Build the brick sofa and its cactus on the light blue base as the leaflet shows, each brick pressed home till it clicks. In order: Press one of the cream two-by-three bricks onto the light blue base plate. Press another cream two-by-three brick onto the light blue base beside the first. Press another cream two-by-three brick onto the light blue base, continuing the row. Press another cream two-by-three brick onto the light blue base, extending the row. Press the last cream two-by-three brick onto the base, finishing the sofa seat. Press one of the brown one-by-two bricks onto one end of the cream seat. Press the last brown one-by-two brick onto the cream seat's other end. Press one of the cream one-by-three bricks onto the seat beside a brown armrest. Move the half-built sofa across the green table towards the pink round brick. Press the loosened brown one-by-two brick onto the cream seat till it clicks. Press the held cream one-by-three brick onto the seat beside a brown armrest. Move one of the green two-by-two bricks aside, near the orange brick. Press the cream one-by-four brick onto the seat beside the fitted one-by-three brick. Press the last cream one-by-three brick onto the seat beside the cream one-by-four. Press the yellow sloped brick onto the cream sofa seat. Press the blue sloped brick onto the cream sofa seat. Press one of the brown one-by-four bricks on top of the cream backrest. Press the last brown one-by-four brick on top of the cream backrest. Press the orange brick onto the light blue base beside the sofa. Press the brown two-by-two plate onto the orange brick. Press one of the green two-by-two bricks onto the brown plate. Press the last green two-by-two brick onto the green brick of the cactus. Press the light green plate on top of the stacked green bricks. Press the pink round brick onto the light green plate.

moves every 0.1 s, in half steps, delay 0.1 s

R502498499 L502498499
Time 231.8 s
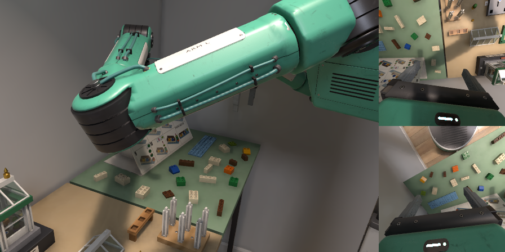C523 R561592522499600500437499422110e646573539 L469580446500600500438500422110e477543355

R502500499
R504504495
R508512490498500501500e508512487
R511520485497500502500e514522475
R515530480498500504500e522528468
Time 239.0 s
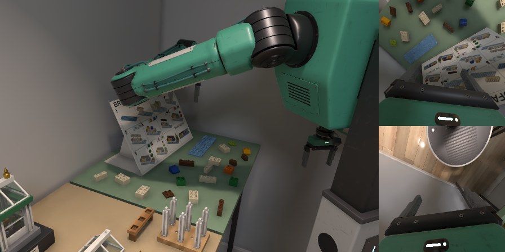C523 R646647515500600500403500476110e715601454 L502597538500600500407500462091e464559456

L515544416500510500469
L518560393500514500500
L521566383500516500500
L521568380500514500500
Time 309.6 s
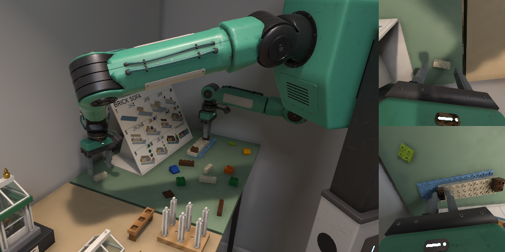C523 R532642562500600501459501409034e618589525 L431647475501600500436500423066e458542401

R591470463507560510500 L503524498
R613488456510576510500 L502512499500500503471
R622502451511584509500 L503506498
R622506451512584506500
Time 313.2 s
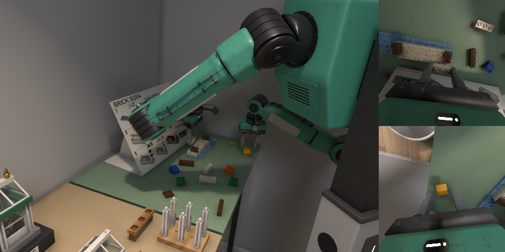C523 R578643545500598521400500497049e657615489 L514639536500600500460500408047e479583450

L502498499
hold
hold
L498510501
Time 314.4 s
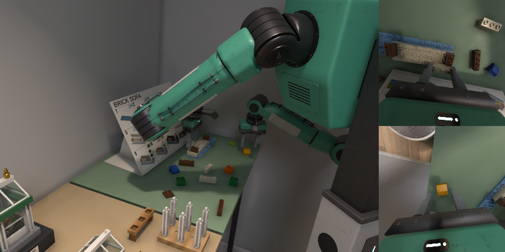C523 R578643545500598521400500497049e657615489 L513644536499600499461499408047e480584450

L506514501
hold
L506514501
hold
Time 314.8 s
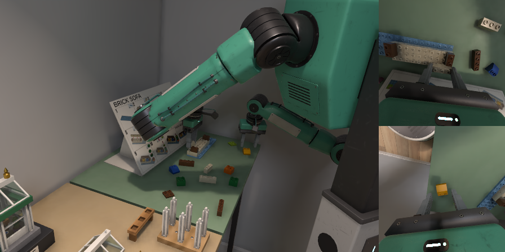C523 R578643545500598521400500497049e657615490 L513644536499600498461498408047e480584451

hold
L504490499502500499500
L502468499500500500500
L500464497
L502474496
hold
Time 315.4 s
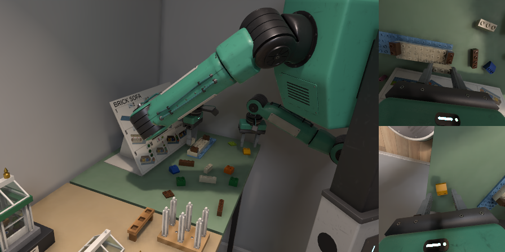C523 R578644545500598521400500497049e657615490 L514640536499600498461498408047e479583451

L502494499
hold
hold
L499498498503500500500
L497502500
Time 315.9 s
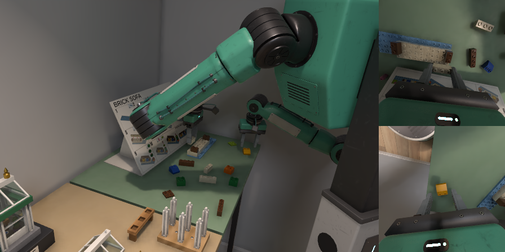C523 R578643545500598521400500497049e657615489 L514639536499600498461498408047e479583451

L497512500503500500500
L500520500
L502522499
L503518498
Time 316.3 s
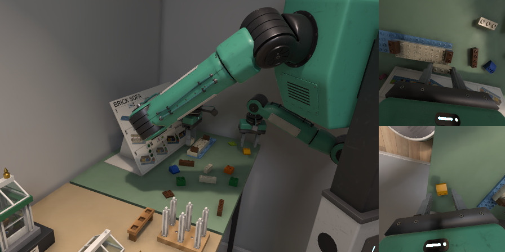C523 R578643545500598521400500497049e657615489 L513641536499600500461499408047e479583450

L506514498
L509508499
L509506499
L506508498
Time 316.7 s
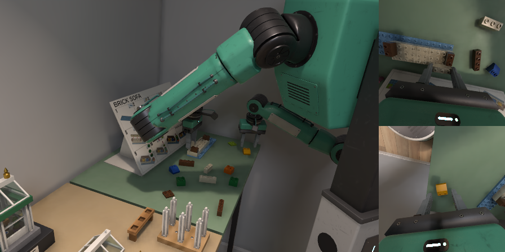C523 R578643545500598521400500497049e657615489 L513645536499600500461499408047e480585450

L502506496
L501500494
L503502498
L505502504
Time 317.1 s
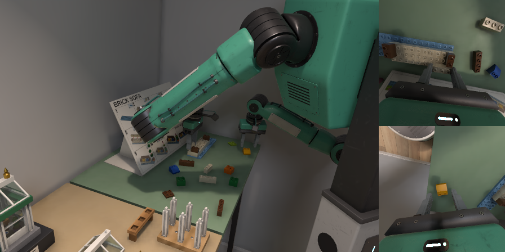C523 R578643545500598521400500497049e657615489 L514646536499600500461500408047e481585449

hold
hold
hold
L503496498500498500500
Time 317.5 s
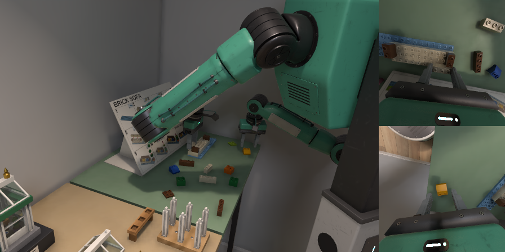C523 R578643545500598521400500497049e657615489 L514646536499600500461500408047e481585450

L504492495
L505496497500498500500
L505502497
hold
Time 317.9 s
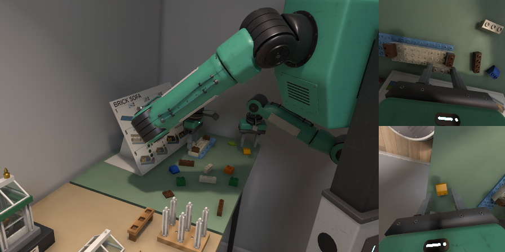C523 R578643545500598521400500497049e657615490 L515645536499600500462500408047e481585450

L500500497
L503500500
L504500502
L505500504
hold
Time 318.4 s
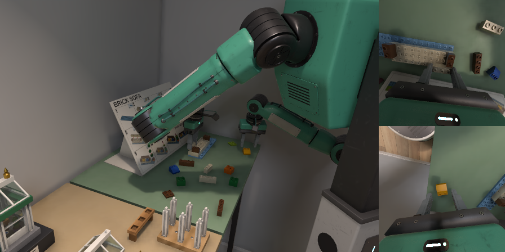C523 R578643545500598521400500497049e657615489 L515646536499600500462500408047e481585450

hold
hold
L502496496500498500500
L503492493
L504496495500498500500
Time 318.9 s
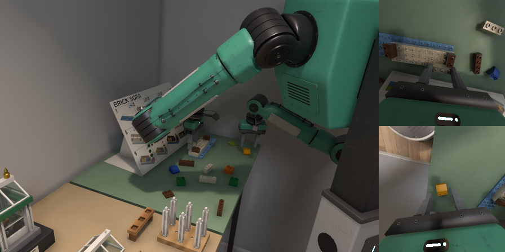C523 R578643545500598521400500497049e657615489 L515645536500600500463500407047e481585450

L505502497
L503504498
L502500496
L503500500
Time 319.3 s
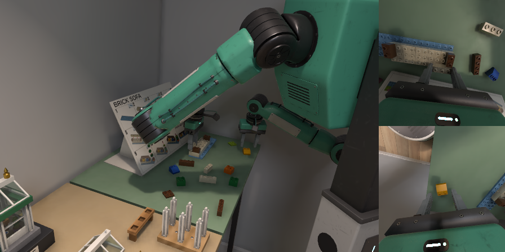C523 R578643545500598521400500497049e657615489 L515646535500600500463500407047e481586449

L505500504
hold
hold
L503502500
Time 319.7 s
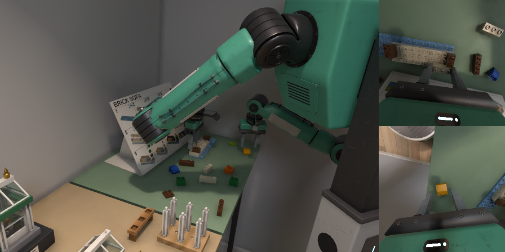C523 R578643545500598521400500497049e657615489 L515646536500600500463500407047e482586450

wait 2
L502510499
L503518498
L502522496
hold
L503516498
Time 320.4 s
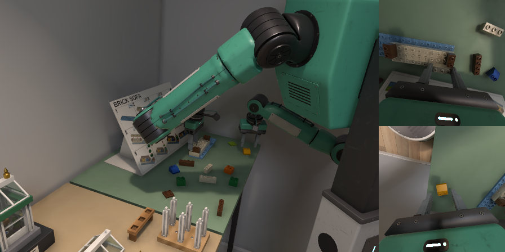C523 R578643545499598521400500497049e657615490 L515646536499600500463500407047e482586450

L502508499
hold
L502506499
hold
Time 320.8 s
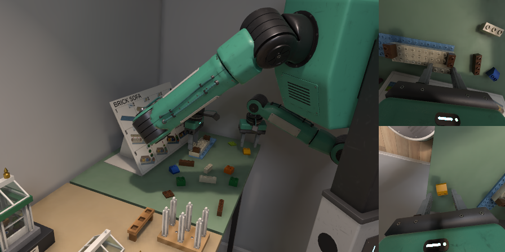C523 R578643545500598521400500497049e657615490 L515646536500600500463500407047e482586450

hold
L502498496501498502500e496496501
L503492493
L504496495500498500500
L505502497
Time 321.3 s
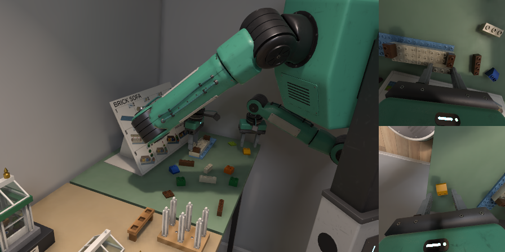C523 R578644545500598521400500497049e657615490 L515645535499600500464500407047e481585449

L505502497
L502500496
L502500499
L502502503
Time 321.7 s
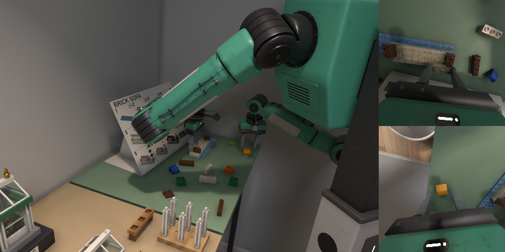C523 R578643545500598521400500497049e657615490 L516646535500600500464500407047e481586449

L503502505
hold
hold
hold
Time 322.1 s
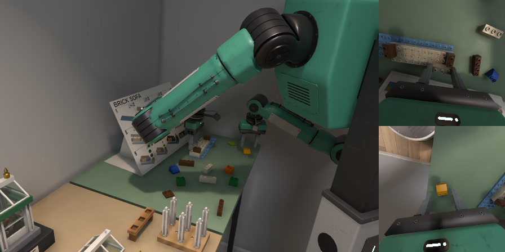C523 R578643545500598521400500497049e657615490 L516646535500600500464500407047e481586450

L503496498501498502500
L505492497501496502500
L505496497
L505502497
hold
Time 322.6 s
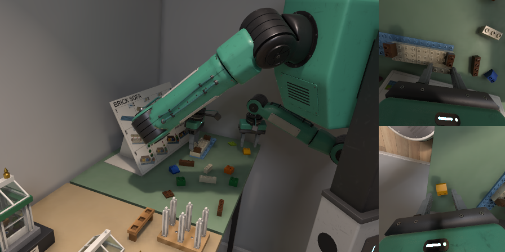C523 R578643545500598521400500497049e657615490 L516645535499600500466500406047e481586449

L502500496
L503500500
L504502502
L505502504
